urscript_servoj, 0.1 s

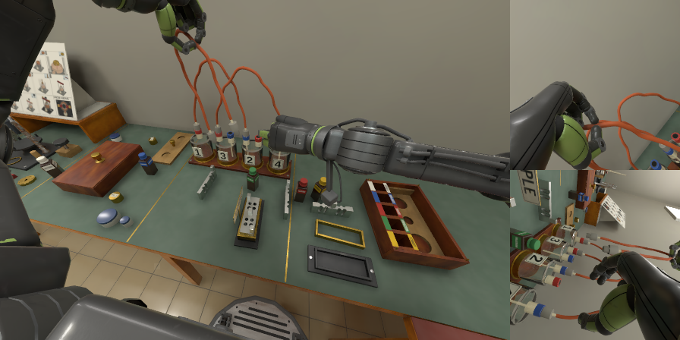R joints 98 37 -89 123 39 -41 -6, 495 34 248, 88 16 -44, -15 99 6, 53, tips 15 13 125, 24 81 125, 6 81 125, -10 40 66, -21 39 60. L joints 110 60 -63 104 80 -70 22, 517 238 439, 50 -12 -86, -78 37 -51, 0, tips 18 -34 107, 19 -52 109, 7 -45 63, -10 -43 56, -22 -41 51. Torso joints 319. Base. Head 13 45. Camera 102 19 510, 69 15 -71, 22 -98 0
servoj([1.7021, 0.6382, -1.5520, 2.1399, 0.6731, -0.7158, -0.1031]) # right
rq_move(113) # right
set_thumb([0.015, 0.013, 0.125]) # right
set_index([0.024, 0.081, 0.125]) # right
set_middle([0.006, 0.081, 0.125]) # right
set_ring([-0.010, 0.040, 0.066]) # right
set_little([-0.021, 0.039, 0.060]) # right
servoj([1.9198, 1.0470, -1.0987, 1.8104, 1.4046, -1.2141, 0.3912]) # left
rq_move(255) # left
set_thumb([0.018, -0.034, 0.107]) # left
set_index([0.019, -0.052, 0.109]) # left
set_middle([0.007, -0.045, 0.063]) # left
set_ring([-0.010, -0.043, 0.056]) # left
set_little([-0.022, -0.041, 0.051]) # left
set_torso([0.319])
set_base([0.000, 0.000, 0.0000])
set_head([0.2188, 0.7851])

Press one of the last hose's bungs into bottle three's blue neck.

servoj([1.6471, 0.4670, -1.5243, 2.0784, 0.5655, -0.8216, -0.0250]) # right
rq_move(112) # right
set_thumb([0.015, 0.012, 0.125]) # right
set_middle([0.007, 0.081, 0.125]) # right
set_ring([-0.010, 0.041, 0.066]) # right
set_little([-0.021, 0.039, 0.059]) # right
servoj([1.8973, 1.0258, -1.1300, 1.8570, 1.1864, -1.1727, 0.5955]) # left
set_thumb([0.018, -0.039, 0.103]) # left
set_index([0.020, -0.044, 0.104]) # left
set_little([-0.021, -0.041, 0.051]) # left
set_base([0.000, 0.000, 0.0001])
set_head([0.2161, 0.7854])
